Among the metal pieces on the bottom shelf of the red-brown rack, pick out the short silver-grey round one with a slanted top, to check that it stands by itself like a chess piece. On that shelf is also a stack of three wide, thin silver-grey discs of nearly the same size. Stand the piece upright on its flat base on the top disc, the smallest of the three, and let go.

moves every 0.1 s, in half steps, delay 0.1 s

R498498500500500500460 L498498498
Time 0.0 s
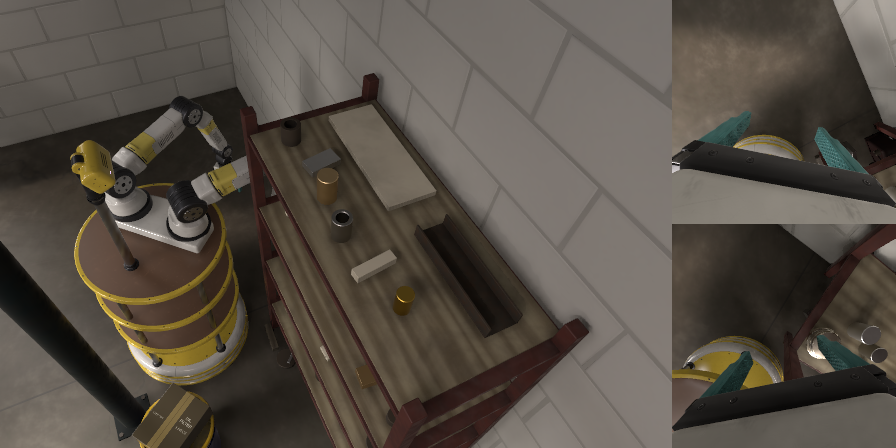C553 R458999581500600500595500467110e467844587 L388995674500600500595500467110e365847644

R494488511502498500500
R484474527506494497500
R475456544510492496500
R467442560512490496500
R464434568512488496500
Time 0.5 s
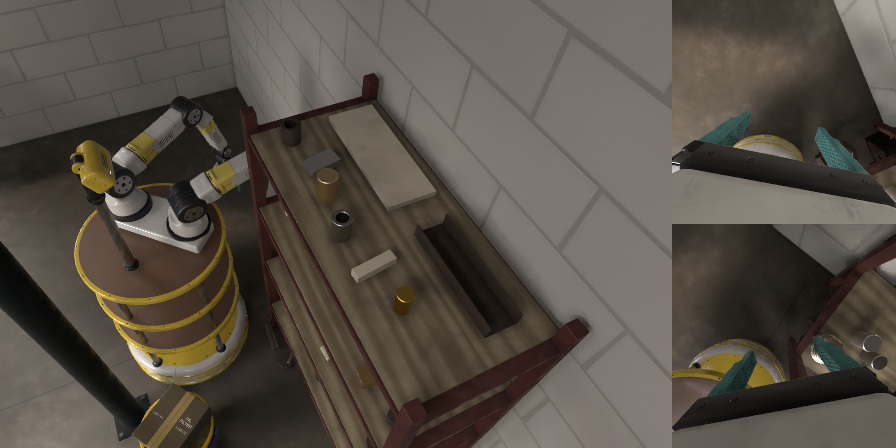C553 R454993588502600505596500472087e464839588 L388995674500600500595500467110e365847644

R462430571514486498500
R464428570514486498500
R466428568512488498500
R468426568512488498500
R470424567512488498500
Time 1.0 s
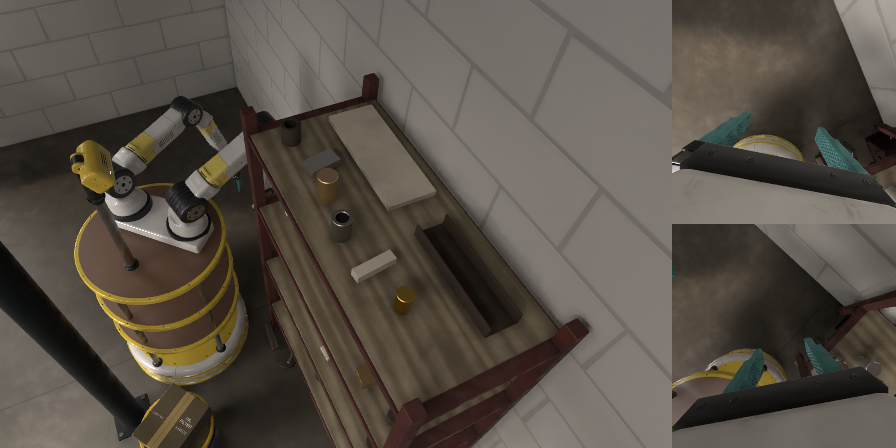C553 R445973608503598517599500484070e453820593 L388995674500600500595500467110e365847644

R472422565512488498500
R475420563512488498500
R477418562510488500500
R479418562510490500500
R483416559510490500500
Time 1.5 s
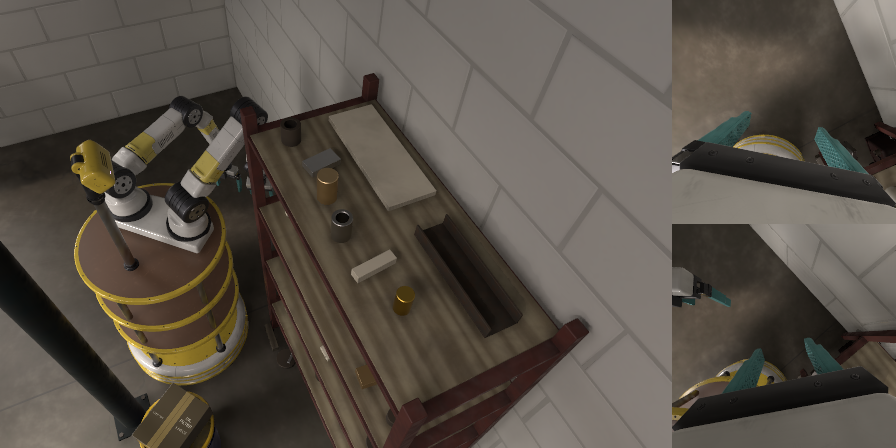C553 R438951626502596528600500495070e440801588 L388995674500600500595500467110e365847644

R487412557508490501500
R492410552506492501500
R494410550506494499500
R499408547506494499500
R505406542504494501500
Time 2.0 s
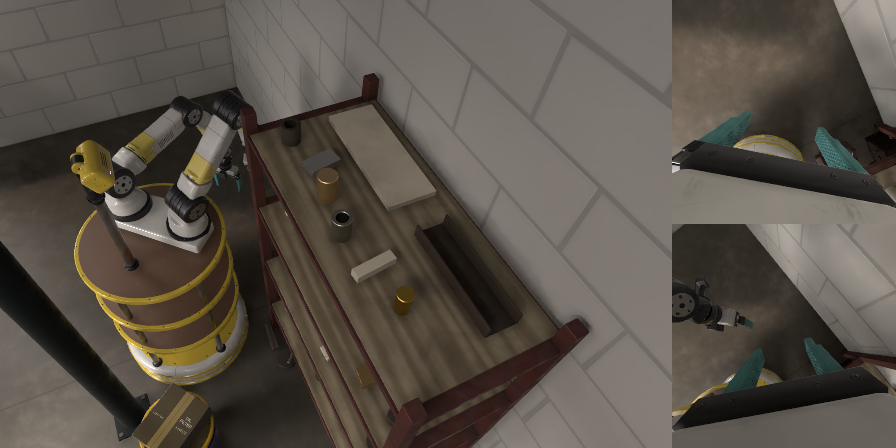C553 R435926642499594534600499503070e428786577 L388995674500600500595500467110e365847644

R510404537
R515404532
R519404529500500500500
R526404524500502500500
R529404518498506500500
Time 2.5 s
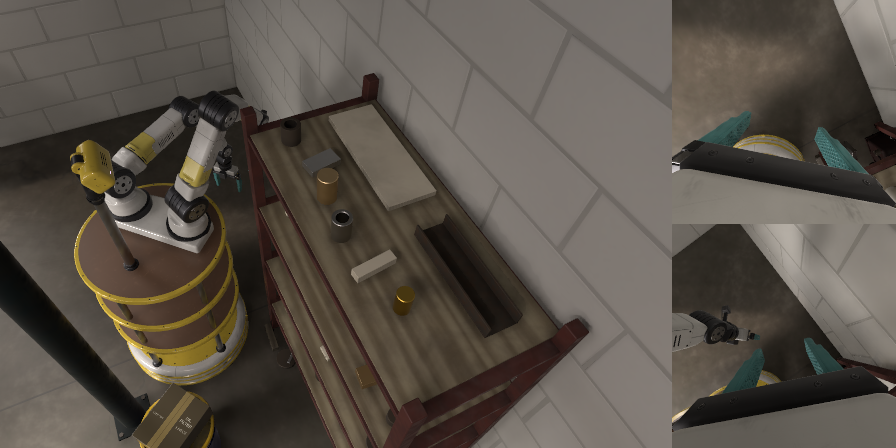C553 R440899651498594535600500505070e420777565 L388995674500600500595500467110e365847644

R532406513496508501500
R538406510496510499500
R542406508496512499500
R541408504496516501500
R543408503496520501500
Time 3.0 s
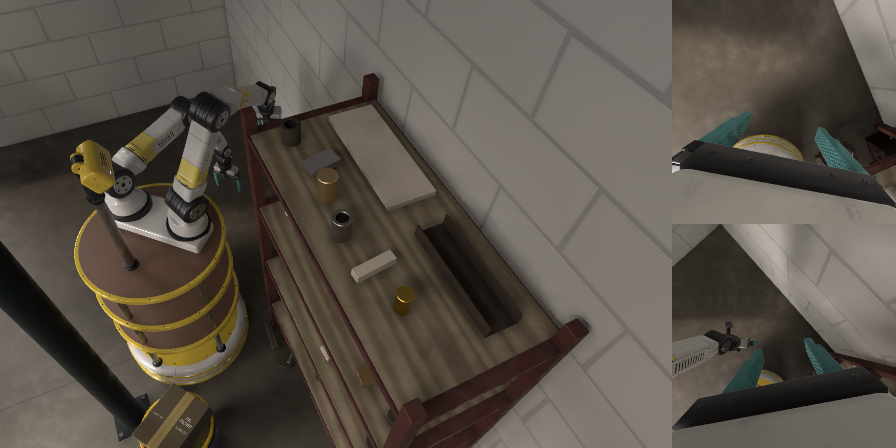C553 R451873655502595532600500495070e414774560 L388995674500600500595500467110e365847644

R543406503498522500500
R539406504498526500500
R537406506500530498500
R536408509502532498500
R531412505504534497500
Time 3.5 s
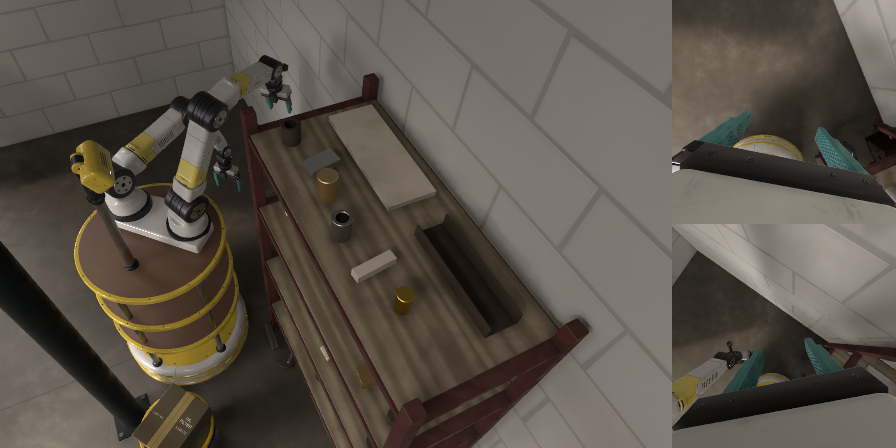C553 R464844657510595529594500467070e413773560 L388995674500600500595500467110e365847644

R527418506504536497500
R525422504506536497500
R523426503508534497500
R522428497507534495500
R521432495507534493500
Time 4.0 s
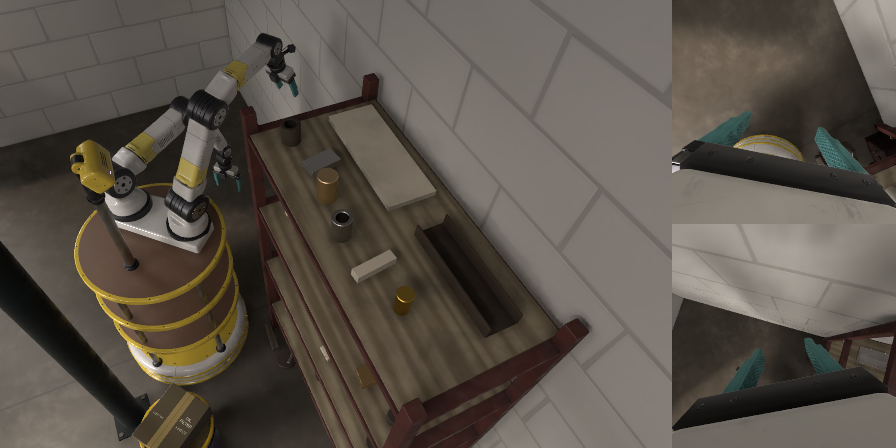C553 R472823658523593529578500437070e412773562 L388995674500600500595500467110e365847644

R521434493507532491500
R522434488507532491500
R522434484509532491500
R525434478508532489500
R526434472508532487500
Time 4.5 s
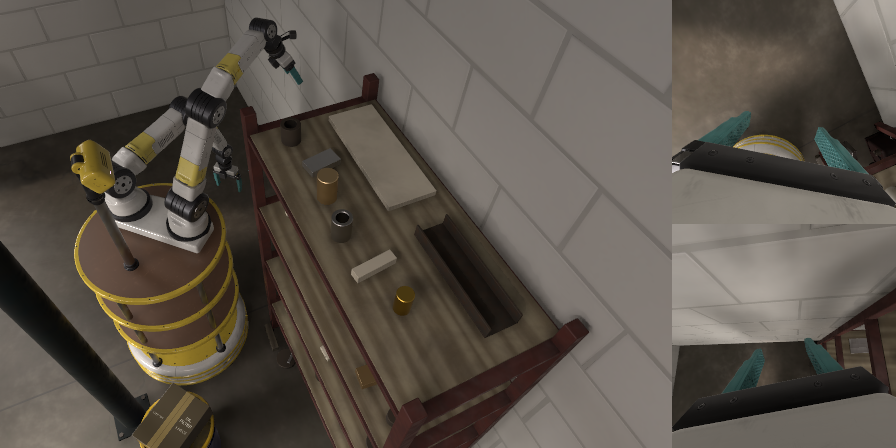C553 R479804654539588526554500416070e410773564 L388995674500600500595500467110e365847644

R528432469506532485500
R532430461506532485500
R537428452507530483500
R540426443505528481500
R541426437505528481500
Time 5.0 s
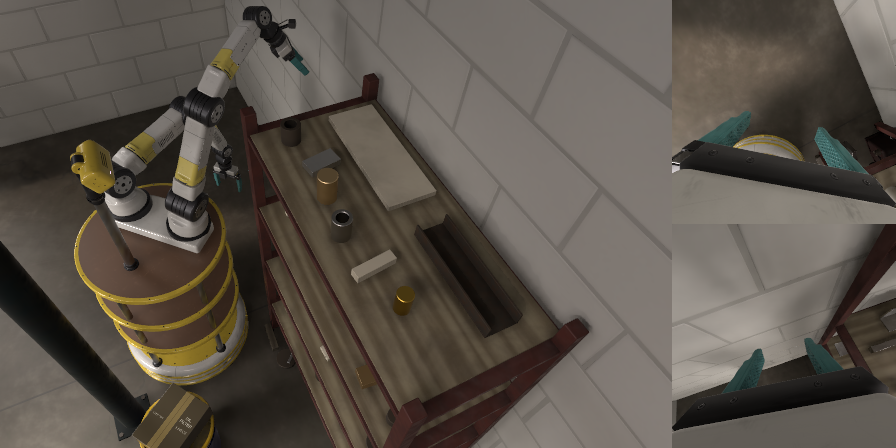C553 R488787644557580518530500405070e409773565 L388995674500600500595500467110e365847644

R542430435503524481500
R542434435501520482500
R535446442502518486500
R525458454502512488500
R515474469501508492500
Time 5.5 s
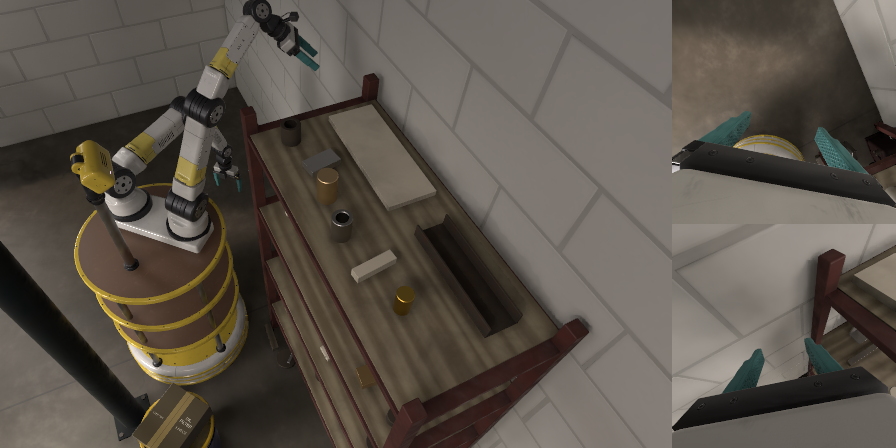C553 R500770628571570507510501400070e409773564 L388995674500600500595500467110e365847644

R504488487499504496500
hold
hold
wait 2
R495498497
R493498495
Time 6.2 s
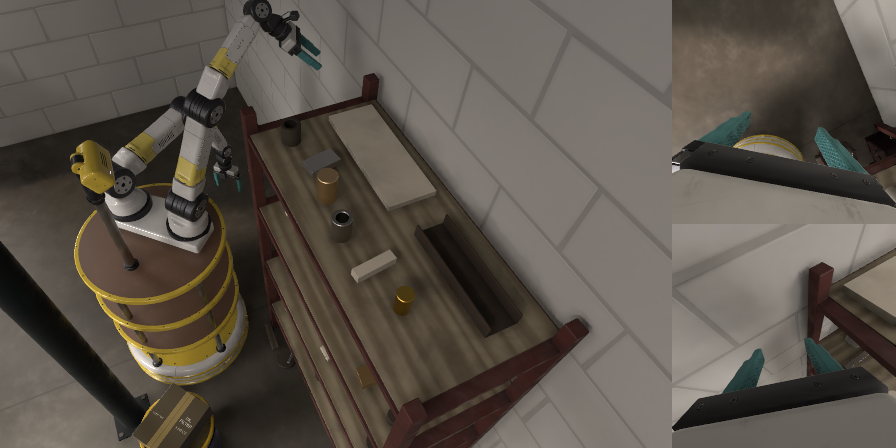C553 R501768625573568505507500400070e409773564 L388995674500600500595500467110e365847644

hold
hold
R496498499
hold
R497496494
R509482480501504496500
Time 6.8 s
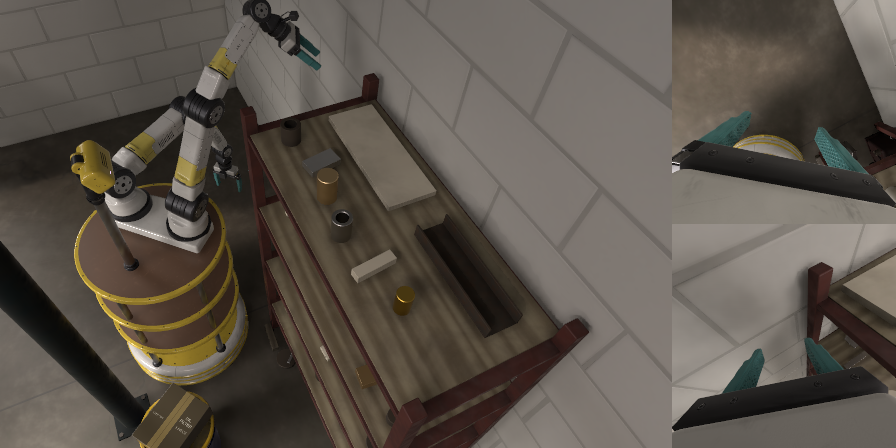C553 R501768625573568505507500400070e409773563 L388995674500600500595500467110e365847644

R522466462500508490500
R533454442500510486500
R541444423499512484500
R543438414501514482500
R541440415499514482500
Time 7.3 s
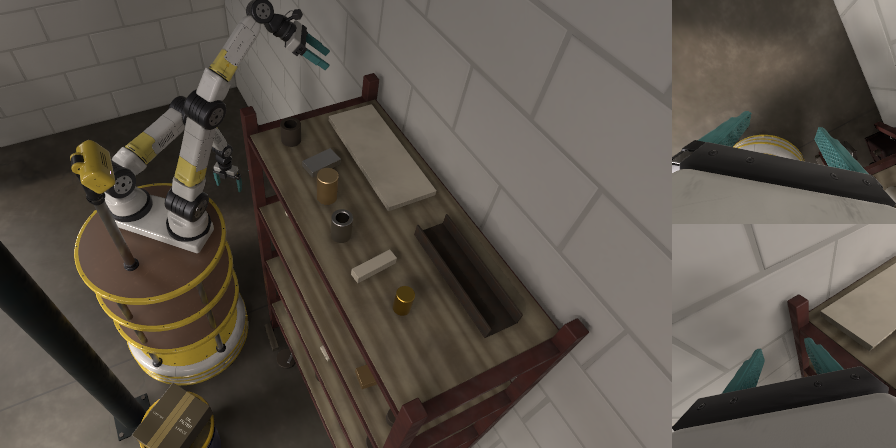C553 R510756610580560499499500400070e410773562 L388995673500600500595500467110e365847644

R541442413499514482500
R539444413499512482500
R536444409497512480500
R534446408497512480500
R534448406497510482500
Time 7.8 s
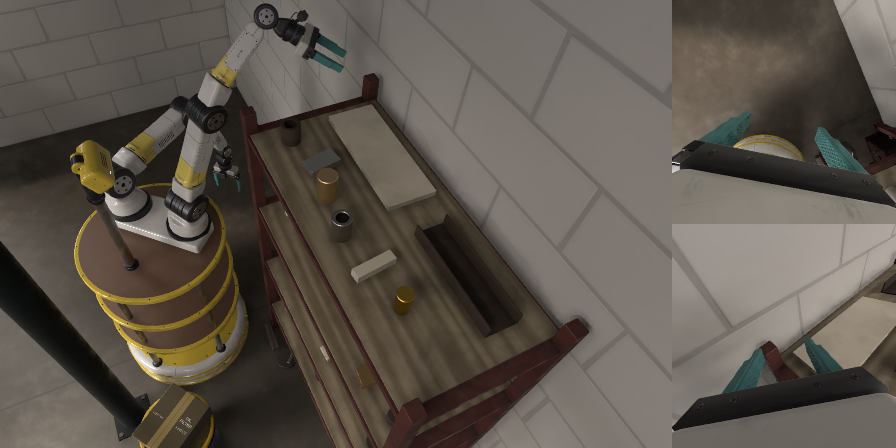C553 R522741586588545488486500401070e412773557 L388995673500600500595500467110e365847644

R534450406497510482500
R532450406497510482500
R530452404497510482500
R527452403495510481500
R525454399495510481500
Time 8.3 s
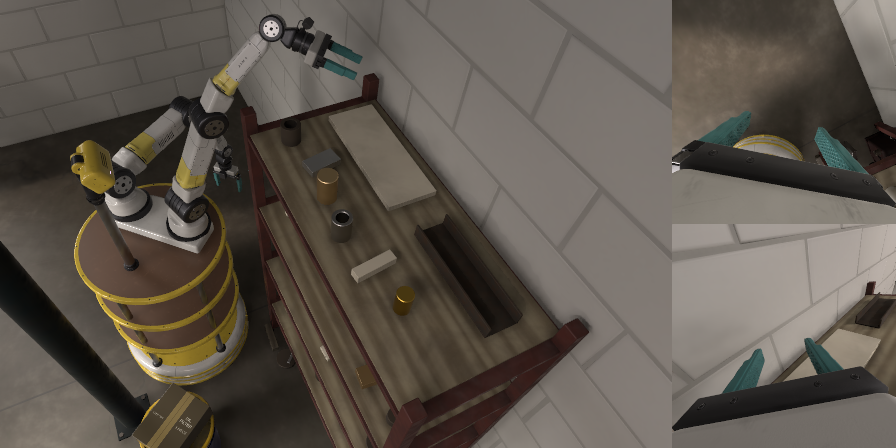C553 R532728560593530478477500403070e415772551 L388995674500600500595500467110e365847644

R521458400495510483500
R521460400495510483500
R518460398495510483500
R514462395495510483500
R512466393493510483500
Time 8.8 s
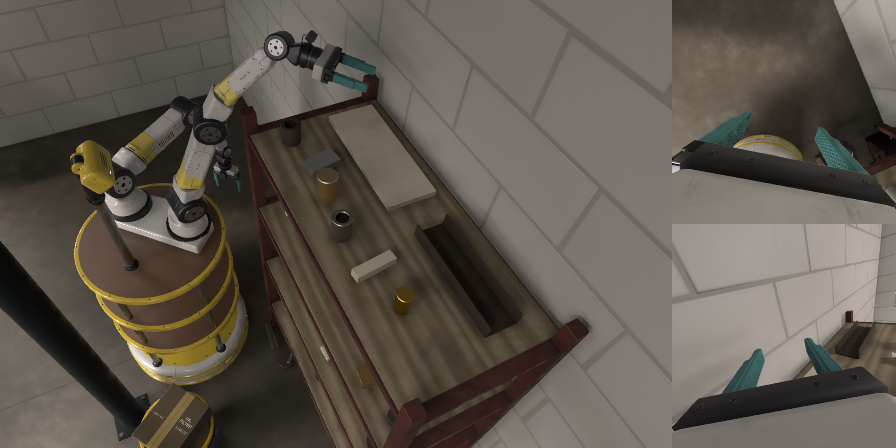C553 R539717532594513468468500405070e416773545 L388995673500600500595500467110e365847644

R508466394493510483500
R504468394493510483500
R501472392493510483500
R499476391493510483500
R497478391494510485500
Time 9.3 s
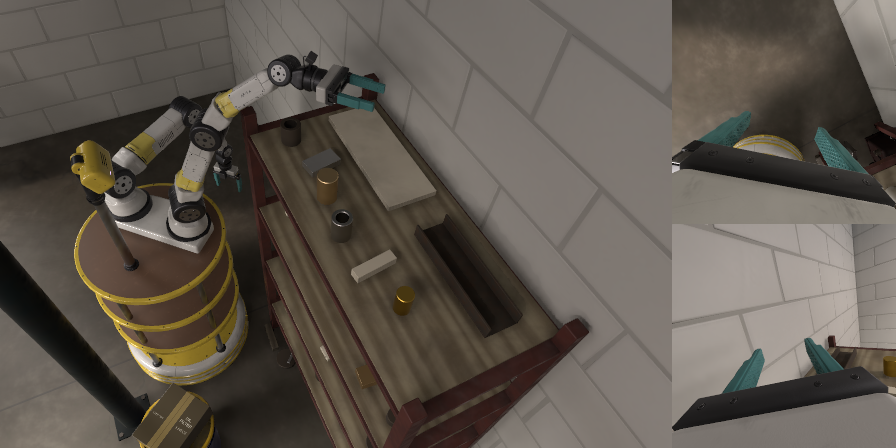C553 R542709502591496459459500409070e417773538 L388995673500600500595500467110e365847644

R493482390492512485500
R491484388492512485500
R487486391494510487500
R485490391494512487500
R481492390492512487500
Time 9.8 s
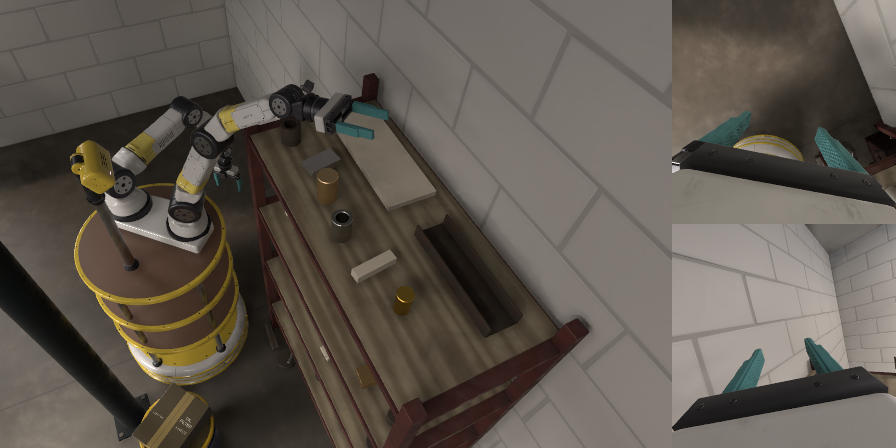C553 R541705469584480450449500414070e421775530 L388995673500600500595500467110e365847644

R479496390492512489500
R477500390494512489500
R475506393494512491500
R471508393493512491500
R469512393495512493500
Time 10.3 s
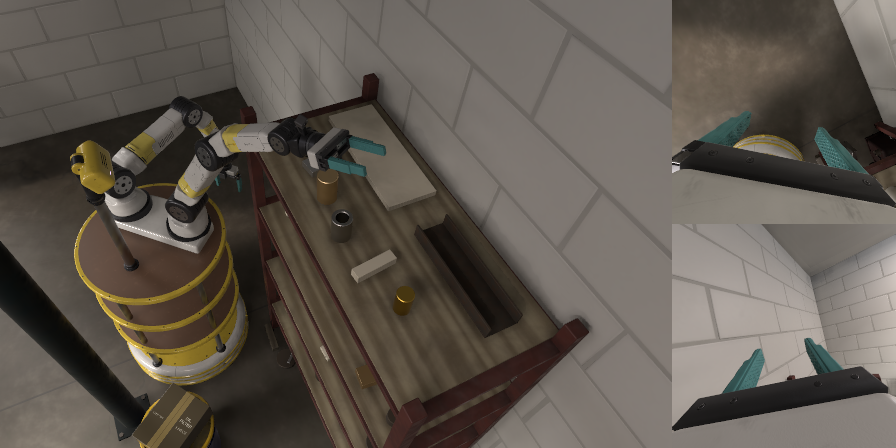C553 R535706439576469443440500420070e425779519 L388995673500600500595500467110e365847644

R467520394497512494500
R466526398497512496500
R462534401498512498500
R459540405500512500500
R457548408505512503500
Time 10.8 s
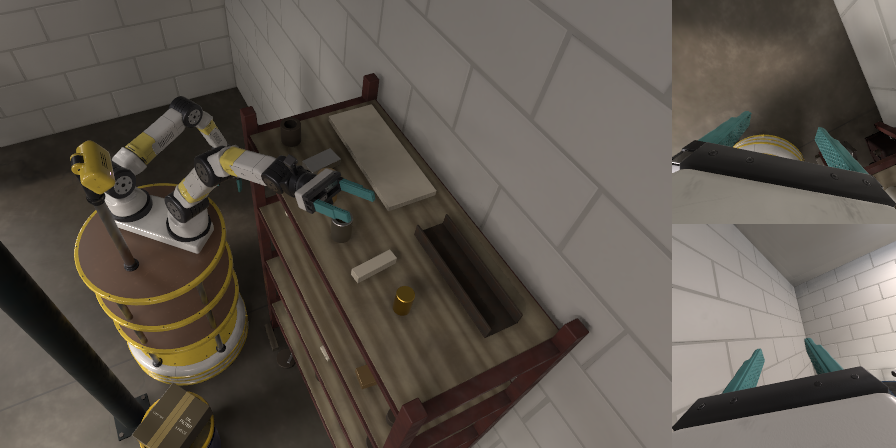C553 R526715411568466435431500427070e424782507 L388995673500600500595500467110e365847645

R456556414507512507500
R453568422510512511500
R453576430514512512500
R452584441518510513500
R454594453523510517500
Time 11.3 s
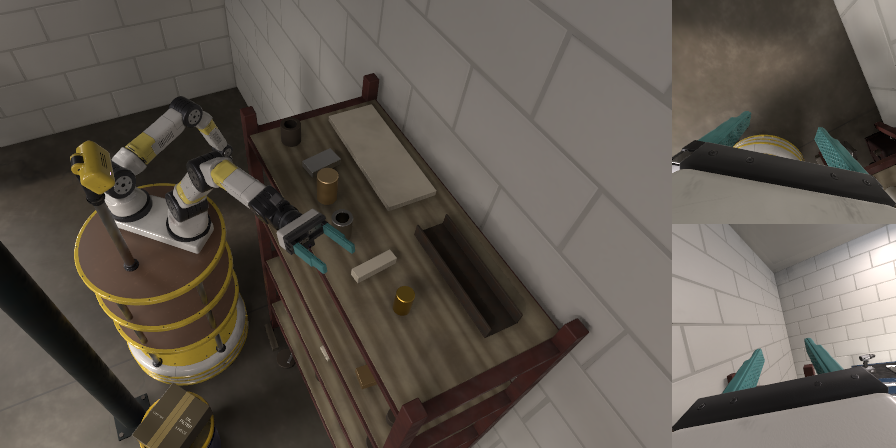C553 R516732392564479426424500434070e421782503 L388995673500600500595500467110e365847645

R454600463525508520500
R458602474528506522500
R457604482530506524500e504492524
R462602492530506524500e510494525
R465600499530504522500
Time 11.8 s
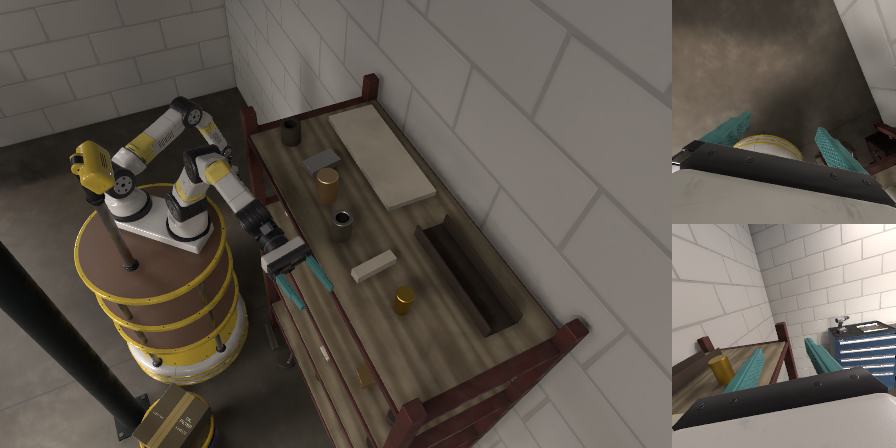C553 R505763385559514421420500440070e417778509 L388995674500600500595500467110e365847644

R464602502532504521500
R465602510532504521500
R468600513530502522500
R468600517530500522500
R469602519532500523500
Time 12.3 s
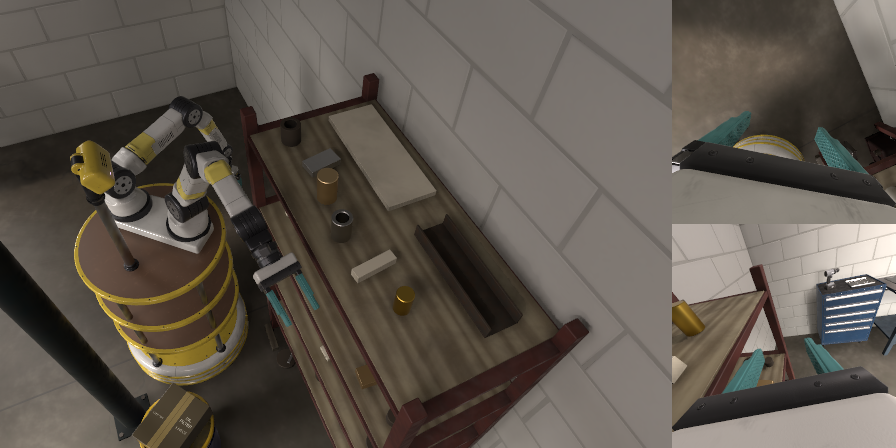C553 R497789387552544427419500442070e417778511 L388995673500600500595500467110e365847644

R471602523532500523500
R471602525532500521500
R470604527532500521500
R470604529530498522500
R472604531530498522500
